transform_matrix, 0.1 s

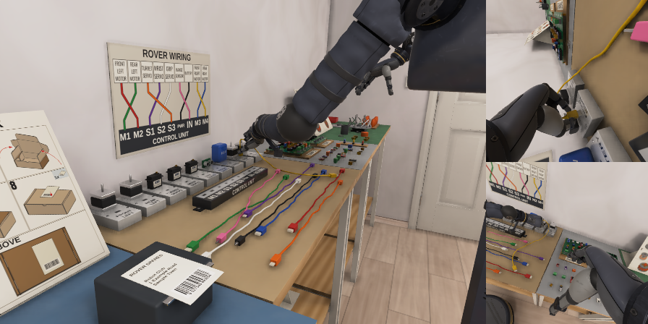R 466 -276 289, -13 31 -94, 92 39 0, 96, tips 15 -12 123, 21 106 124, 4 106 125, -13 107 122, -28 104 102. L 722 141 57, 72 34 -60, -46 89 -5, 4, tips 16 -32 124, 16 -59 126, 7 -45 64, -10 -42 57, -22 -41 52. Base. Camera -299 825 335, 80 -54 -25, -55 -83 2
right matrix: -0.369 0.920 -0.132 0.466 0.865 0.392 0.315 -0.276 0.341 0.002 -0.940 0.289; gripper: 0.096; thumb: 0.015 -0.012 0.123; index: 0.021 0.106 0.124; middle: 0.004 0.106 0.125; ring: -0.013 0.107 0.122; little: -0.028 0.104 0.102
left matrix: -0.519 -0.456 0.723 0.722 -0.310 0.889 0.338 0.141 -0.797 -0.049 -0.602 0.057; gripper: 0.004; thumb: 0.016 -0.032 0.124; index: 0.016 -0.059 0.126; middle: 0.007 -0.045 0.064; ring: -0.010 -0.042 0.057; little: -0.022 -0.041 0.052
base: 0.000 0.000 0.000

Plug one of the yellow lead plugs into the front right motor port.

right matrix: -0.369 0.920 -0.132 0.466 0.865 0.392 0.314 -0.276 0.341 0.002 -0.940 0.289
left matrix: -0.511 -0.455 0.729 0.720 -0.323 0.888 0.328 0.141 -0.796 -0.068 -0.601 0.054; gripper: 0.000; thumb: 0.017 -0.040 0.122; index: 0.017 -0.052 0.124; middle: 0.007 -0.044 0.064; ring: -0.010 -0.043 0.057
